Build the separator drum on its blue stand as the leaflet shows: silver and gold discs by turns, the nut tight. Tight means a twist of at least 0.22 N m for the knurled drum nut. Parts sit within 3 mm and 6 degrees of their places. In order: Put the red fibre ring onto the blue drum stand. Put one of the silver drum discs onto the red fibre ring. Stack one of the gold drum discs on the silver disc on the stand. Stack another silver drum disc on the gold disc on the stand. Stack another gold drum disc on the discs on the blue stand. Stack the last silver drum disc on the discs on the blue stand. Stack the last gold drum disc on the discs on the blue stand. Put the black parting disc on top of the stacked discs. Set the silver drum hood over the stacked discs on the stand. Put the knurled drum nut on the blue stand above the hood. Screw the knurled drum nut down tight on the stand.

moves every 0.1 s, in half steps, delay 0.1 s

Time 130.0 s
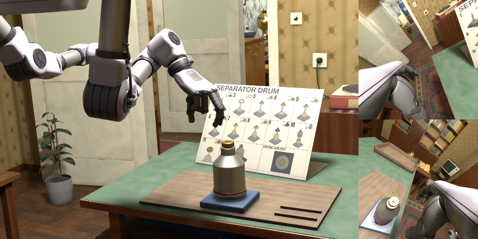C513 R511575587500600500576500435069t515505624i524589625m505589626r489540566l473538560e457547533 L444585696500600500479500402096t515512623i526395624m505394625r484394622l460398603e394531603

hold
hold
hold
hold
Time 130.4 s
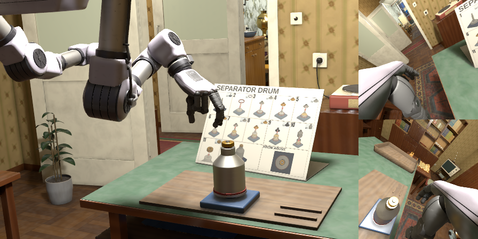C513 R511575587500600500576500435069t515505624i524589625m505589626r489540566l473538560e457547533 L444585696500600500479500402096t515512623i526395624m505394625r484394622l460398603e394531603

hold
hold
hold
hold
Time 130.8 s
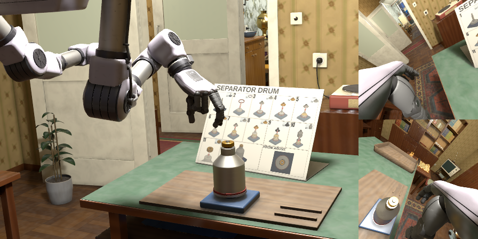C513 R511575587500600500576500435069t515505624i524589625m505589626r489540566l473538560e457547533 L444585696500600500479500402096t515512623i526395624m505394625r484394622l460398603e394531603

done
